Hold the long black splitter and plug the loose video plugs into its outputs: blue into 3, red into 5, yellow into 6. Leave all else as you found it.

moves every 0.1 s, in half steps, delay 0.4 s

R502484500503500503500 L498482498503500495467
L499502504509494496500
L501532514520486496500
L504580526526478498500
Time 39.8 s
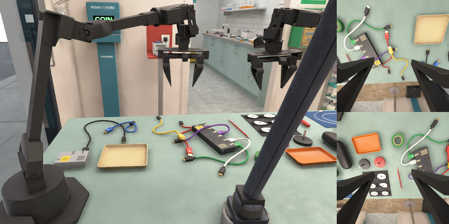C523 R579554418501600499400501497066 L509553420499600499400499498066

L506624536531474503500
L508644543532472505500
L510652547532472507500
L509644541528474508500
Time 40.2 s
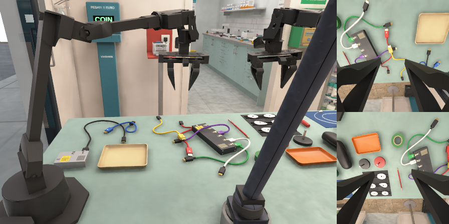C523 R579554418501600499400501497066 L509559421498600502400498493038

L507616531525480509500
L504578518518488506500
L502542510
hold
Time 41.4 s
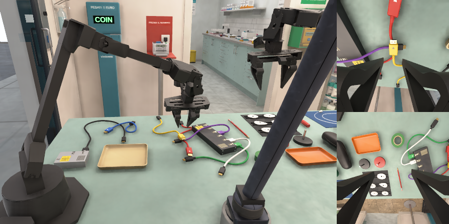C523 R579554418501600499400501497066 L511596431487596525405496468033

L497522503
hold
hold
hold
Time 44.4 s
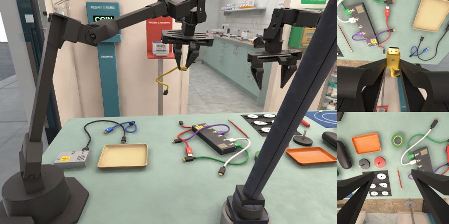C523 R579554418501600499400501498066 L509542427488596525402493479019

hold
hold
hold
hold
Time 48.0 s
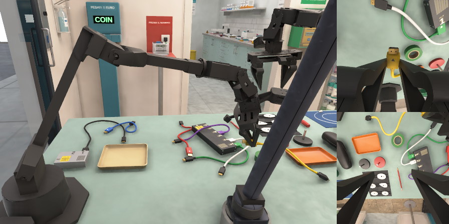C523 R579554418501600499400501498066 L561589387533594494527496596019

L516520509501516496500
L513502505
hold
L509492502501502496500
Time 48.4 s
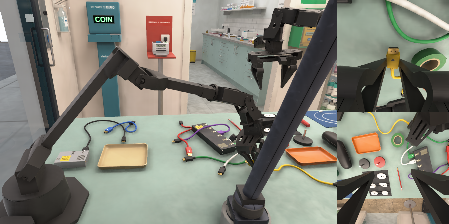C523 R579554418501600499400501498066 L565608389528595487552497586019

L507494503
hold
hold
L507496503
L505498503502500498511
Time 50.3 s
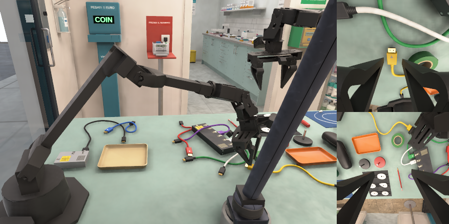C523 R579554418501600499400501498066 L562602393528595488550496586032

L333456580504436491500
L333462580502436491500
L333466580504436491500
L330470583505438493500
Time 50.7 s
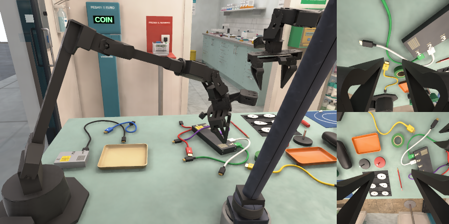C523 R579554418501600499400501498066 L541591403531595497522496597032

L326472584505438493500
L326474584503436493500
L326474582503436493500
L329476579503434493500
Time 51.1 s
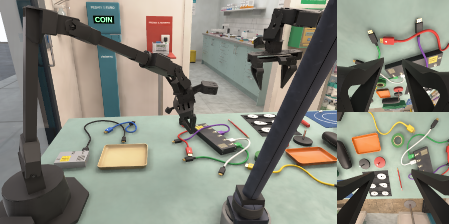C523 R579554418501600499400501498066 L515590415531595506489497599032

L329478577505436495500
L331494577501436496500
L331512579500436498500
L333522580500436498500
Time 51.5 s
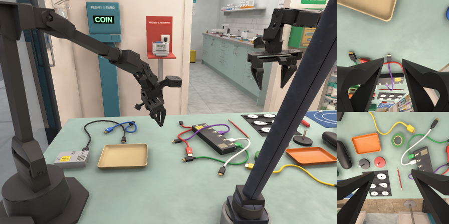C523 R579554418501600499400501498066 L489590428528595515457498590032

L340532581501438496500
L364534569502448498500
L394526558502460498500
L435512541503474497500
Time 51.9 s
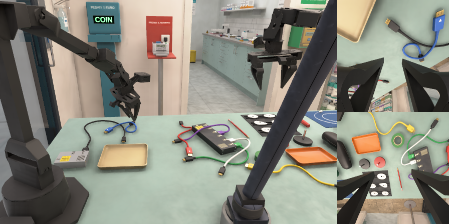C523 R579554418501600499400501498066 L464591440523595522430500572032

hold
hold
L495490515504496499500
hold
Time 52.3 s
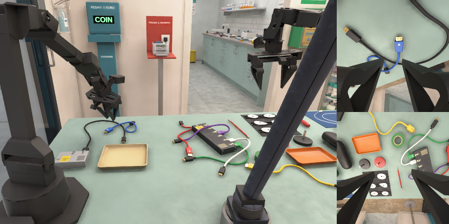C523 R579554418501600499400501498066 L442597449516595527413501549032

hold
L511512512500498500500
L523536509496498499500
L530556506493498497500
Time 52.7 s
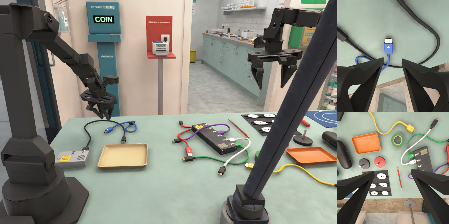C523 R579554418501600499400501498066 L438598451515595527410502544032

L529564502493500497500
L520554500
L512540499
hold
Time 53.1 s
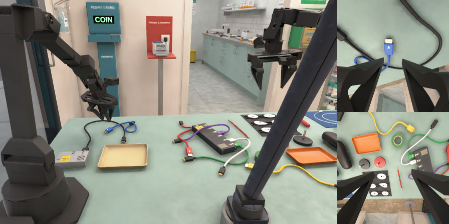C523 R579554418501600499400501498066 L439600452515595526410503542032

L504510499
hold
hold
L502502500500502500468
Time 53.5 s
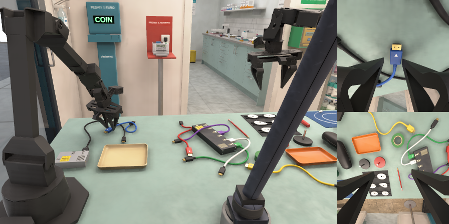C523 R579554418501600499400501498066 L442609452516596523409505542032

hold
hold
hold
hold
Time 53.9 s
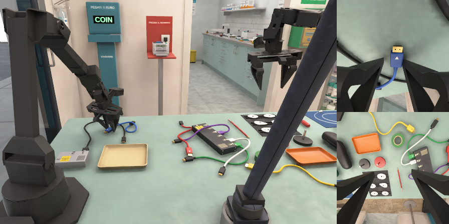C523 R579554418501600499400501498066 L442610452516596523409505542032

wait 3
R493488489508484507467 L509442504506502499500
R485492479512466508500 L513386505510502498500
R475502469516448509500 L521342493515506501500
R467506464519440510500 L531322481521512503500
R463506463519436510500 L546342449522524507500
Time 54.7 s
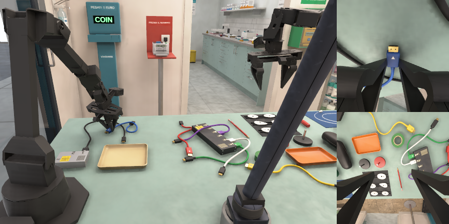C523 R579554418501600499400501498066 L442610452516596523410505542019

R461508464517434511500 L565370422520536508500
R460510466517434513500 L586402399518548508500
R460514466516434515500 L606432386516558507500
R458518466516434515500 L621454383513566503500
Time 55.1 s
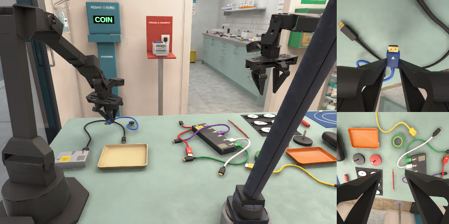C523 R576558415500600503403501476038 L444597449516596523411504544019

R458524466513434513500 L631470381510570500500
R456534467509434512500 L635478382508572498500
R456542467507434511500 L636482384505572497500
R455546465505434511500 L641492389504574499500
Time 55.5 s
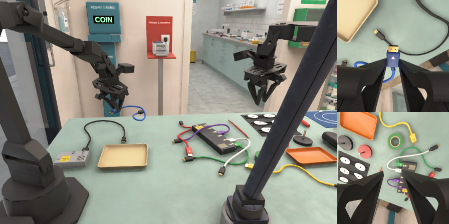C523 R569564410495600508418501443033 L455583436517595527422496563019

R457548464505436511500 L642504393502572500500
R457546463505436511500 L645520396502570502500
R459540464503440512500 L645536404501566504500
R464532469503448512500 L634556413501558504500
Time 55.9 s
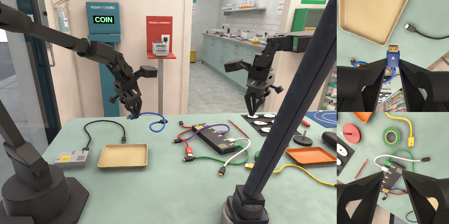C523 R562571406487599510443501418033 L475581419525595521451494587019

R472526476500462510500 L618574422501550506500
R482516485499478506500 L587596440501536504500
L560608456501524504500
R495502495500496502500 L535600474500514502500
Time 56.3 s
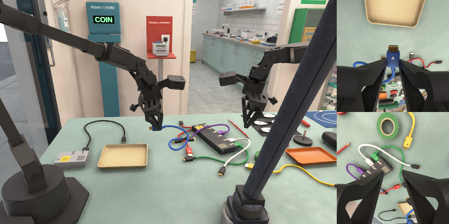C523 R556578400479598506475501403033 L495585402529595511486493599019

L517586484
L509560494
L506538499
hold
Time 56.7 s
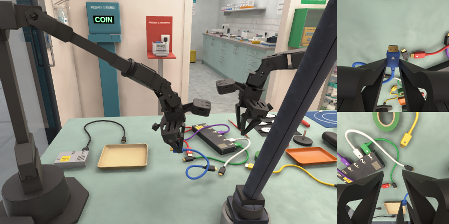C523 R553582398475597502492500400033 L510598392527596504509493599019

hold
hold
hold
L500500500500500498511
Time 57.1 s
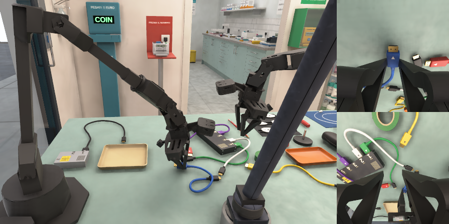C523 R553582398475597502492500400033 L512609390526596503512494599019

hold
hold
hold
hold
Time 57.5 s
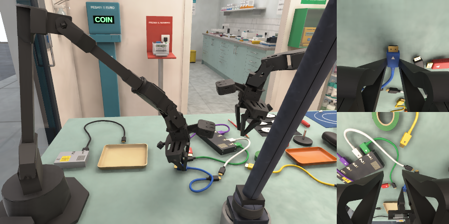C523 R553582398475597502492500400033 L512610390526596503512494599019

hold
L505450503503500495500
L512402516508502490500
L522374532510506481500
L539370555511514469523
L551410575507524459500
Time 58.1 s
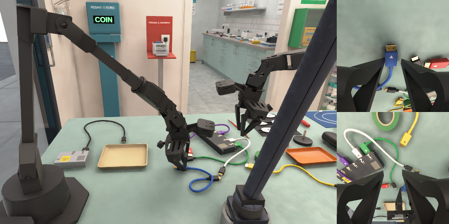C523 R553582397475597502492500400033 L512610391527596504511493599029

L562450593502530452500
L569468606498532447500
R491498498 L572480613496532446500
R451506492503498503500 L573478617493532442500
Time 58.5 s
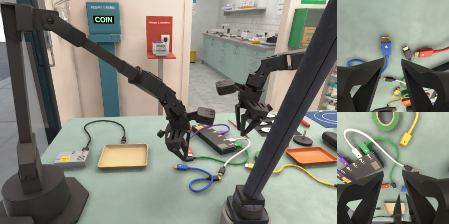C523 R553582397475597502492500400033 L513600394531595504515491599031

R404516484504498507500 L573474617491534441500
R357526476 L571472615487534441500
R333536470502498510500 L568472610486532446500
R324542465502498510500 L553474591488526454500
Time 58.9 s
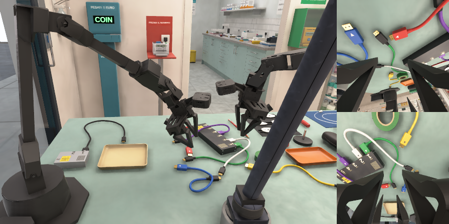C523 R553582397475597502492500400033 L522595407552585495532485594053

R330542464502498510500 L540476571492520465500
R352532470 L527480545495514477500
R384522477502498508500
R423508486501498506500
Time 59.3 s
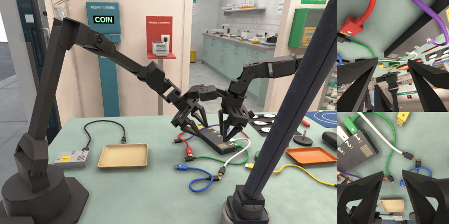C523 R537587395473596503492501400033 L533593423572566478545480587053

hold
L506482507503500495500
hold
R492484500501502504500 L505488505
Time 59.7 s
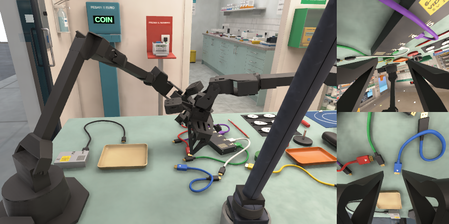C523 R514595390470595503493501400033 L538592431578555468550478584053

R493496495497510507500 L509508496497498497500
R494514491494518512500 L513534485491496496500
R495544487494520510500 L514550480489494496500
R497556486493518508500 L513554483
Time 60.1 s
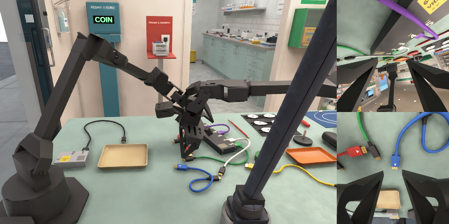C523 R509597390470595503494501400033 L538592431578554468550478584053

R496544491495512507500 L515536495
R497532495 L519520504499498496500
R497518497 L521508510
L521500514503498497500
